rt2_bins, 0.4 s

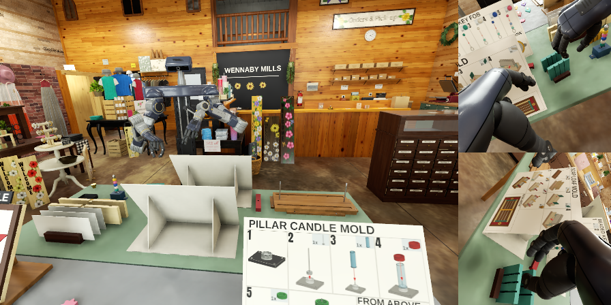R 474 -222 1073, 26 -6 -96, 51 86 8, 25, tips 15 27 124, 23 67 125, 6 67 125, -10 40 66, -21 39 60. L 400 -35 1128, -15 -31 -94, -91 42 0, 96, tips 15 12 123, 24 -105 124, 6 -106 125, -10 -40 66, -22 -39 60. Base. Camera 1718 -162 1446, -91 28 -30, 30 95 -3

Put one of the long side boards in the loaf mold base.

0 118 115 110 128 125 205 188 128 128 128 128 128 128 128 128 128 128 128 128 128 128 128 128 128 128 128 128 128 0 128 128 128 128 128 128 128 128 128 128 128 128 128 128 128 128 128 128
